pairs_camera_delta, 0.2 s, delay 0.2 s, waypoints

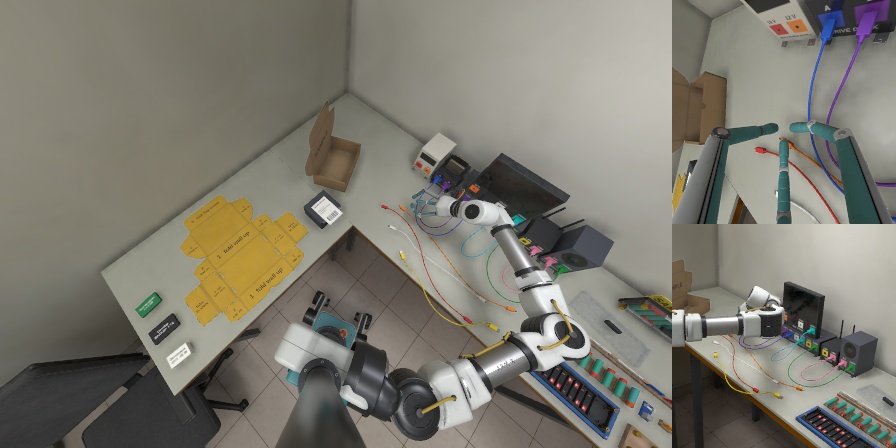R 343 -99 969, -38 -22 90, 37 85 37, 20, tips 0 -17 200, 15 8 200, -15 8 199. Base. Camera 928, -1 -37 -93

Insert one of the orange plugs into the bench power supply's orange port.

position x=-20 y=+31 z=+13 rotation rx=+8.7 ry=-8.4 rz=-12.7 grip=+1 thumb thumb_x=+0 thumb_y=+0 thumb_z=+0 index index_x=+0 index_y=+0 index_z=+0 middle middle_x=+0 middle_y=+0 middle_z=+0 | base forward=+0 left=+0 turn_left=+0.0
